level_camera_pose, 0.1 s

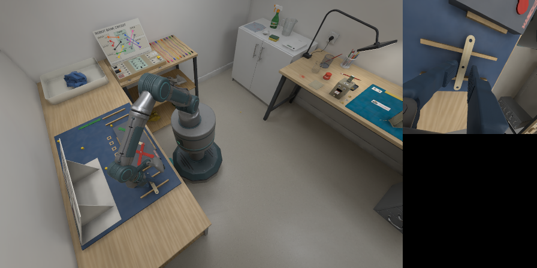R -290 885 299, 23 96 17, 78 -29 55, 26. Base. Camera 1778, -2 83 56, 100 2 0
R428721325523596517578471555026 B500500500

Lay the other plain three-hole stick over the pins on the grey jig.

R428725325523596517578472555026
